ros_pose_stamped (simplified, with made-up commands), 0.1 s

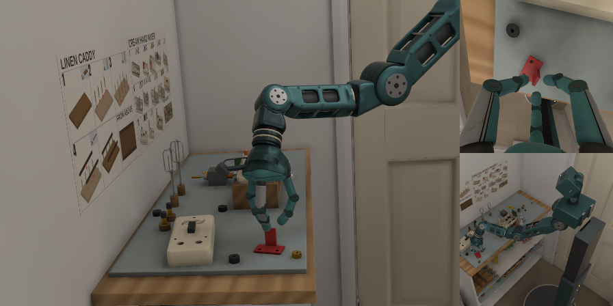R 581 282 75, 0 0 -100, -23 -97 0, 29, tips 0 -24 152, 20 11 152, -20 11 152. Base. Camera 487 1444 527, 14 -96 -25, -99 -12 -8
pose: {position: {x: 0.5806, y: 0.2822, z: 0.0747}, orientation: {x: 0.993, y: -0.118, z: 0.000, w: 0.001}}
gripper: {position: 0.0294}
thumb: {thumb_x: 0.0000, thumb_y: -0.0236, thumb_z: 0.1524}
index: {index_x: 0.0197, index_y: 0.0114, index_z: 0.1523}
middle: {middle_x: -0.0197, middle_y: 0.0114, middle_z: 0.1523}
base: {forward: 0.0000, left: 0.0000, turn_left: 0.000}

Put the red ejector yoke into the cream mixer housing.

pose: {position: {x: 0.5791, y: 0.2798, z: 0.0666}, orientation: {x: 0.993, y: -0.118, z: -0.001, w: 0.001}}
gripper: {position: 0.0269}
thumb: {thumb_x: 0.0000, thumb_y: -0.0206, thumb_z: 0.1524}
index: {index_x: 0.0177, index_y: 0.0104, index_z: 0.1523}
middle: {middle_x: -0.0177, middle_y: 0.0104, middle_z: 0.1523}
